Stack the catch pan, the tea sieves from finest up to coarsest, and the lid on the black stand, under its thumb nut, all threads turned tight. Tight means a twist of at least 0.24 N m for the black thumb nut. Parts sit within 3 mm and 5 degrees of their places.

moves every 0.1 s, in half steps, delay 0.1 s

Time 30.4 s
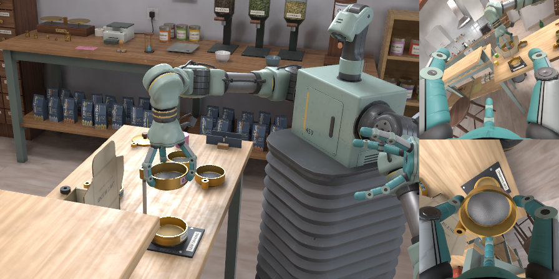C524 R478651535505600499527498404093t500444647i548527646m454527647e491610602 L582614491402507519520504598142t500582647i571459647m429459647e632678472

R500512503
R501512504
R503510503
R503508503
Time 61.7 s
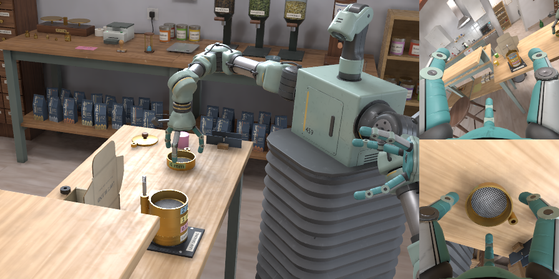C524 R482686646500600500528500596117t500433647i558533647m442533647e512620709 L582614491402507519520505598142t500582647i571459647m429459647e632678472

R503502500t500505500i498499500m503498500
R503510500t500507500i496498500m504497500
R503524500m504497500
R503534500t500502500i496498500m505498500
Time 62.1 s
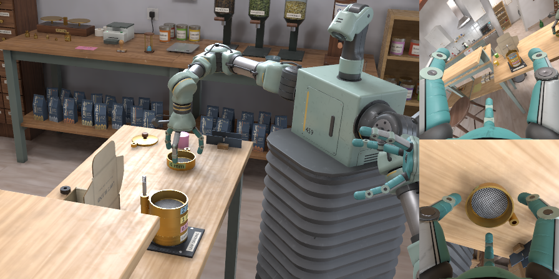C524 R482688646500600500528500596108t500439647i555531647m446531647e512620709 L582614491402507519520505598142t500582647i571459647m429459647e632678472

R502534499t500501500i496498500m505498500
R503526500t500501500i496498500m505498500
R501514502t500502500i496498500m504497500
Rt500503500i496498500m504497500
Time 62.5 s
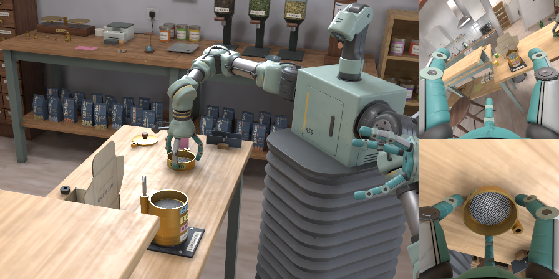C524 R482694646500600500528500596100t500440647i550529647m451529646e512622708 L582614491402507519520504598142t500582647i571459647m429459647e632678472

Rt500504500i496498500m504497500
Rt500504500i500500499m501500500
Rt500504500i501500500m500501500
Rt500504500i492496500m508496500
Rt500510500i483490499m517490499
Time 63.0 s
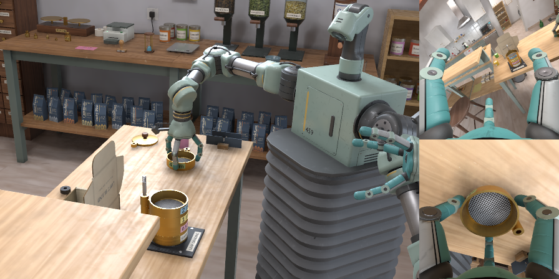C524 R482694646500600500528500596094t500444647i548527647m454526647e512622709 L582614491402507519520505598142t500582647i571459647m429459647e632678472

Rt500515499i476486497m523486497
Ri477488497
Rt500516499m521489497
hold
Rm522489497
hold
R502494499
R502486499
R502472496500498500500
